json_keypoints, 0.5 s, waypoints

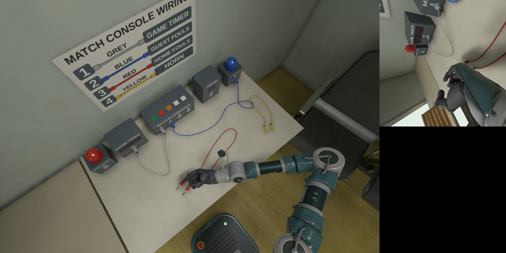R 431 -42 172, 8 99 13, 62 5 -78, 14, tips 17 27 107, 17 67 108, 7 43 74, -10 40 66, -22 39 60. Base. Camera 330 -31 1042, 33 -19 -92, -60 -80 -4
{"arm": {"points": [421.6, -160.6, 155.9, 420.9, -42.9, 184.6, 441.8, -41.1, 158.5], "thumb": [17.0, 26.7, 106.5], "index": [17.1, 67.4, 108.2], "middle": [6.7, 43.1, 73.7], "ring": [-10.1, 40.1, 66.0], "little": [-21.7, 39.0, 59.9]}, "base": [0.0, 0.0, 0.000]}

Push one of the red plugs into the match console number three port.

{"arm": {"points": [438.5, -153.9, 165.6, 399.6, -63.3, 95.0, 433.1, -60.8, 88.1], "thumb": [16.3, 26.7, 106.3], "index": [17.0, 67.4, 108.1], "middle": [6.7, 43.1, 73.8], "ring": [-10.2, 39.6, 65.1], "little": [-21.5, 39.0, 60.0]}, "base": [0.2, -0.4, 0.000]}
